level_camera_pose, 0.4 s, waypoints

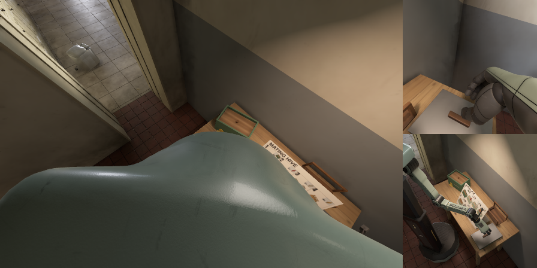R 664 785 -215, 25 94 22, 65 0 -76, 30, tips 19 31 149, 31 81 150, 8 81 150, -13 48 80. Base. Camera 966, 0 91 40, 100 0 0
R666696196525594522565500424030t500500500i500500500m500500500r500500500 B500500500

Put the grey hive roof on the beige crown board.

R661713193528594522562500422030i500499500r500500501
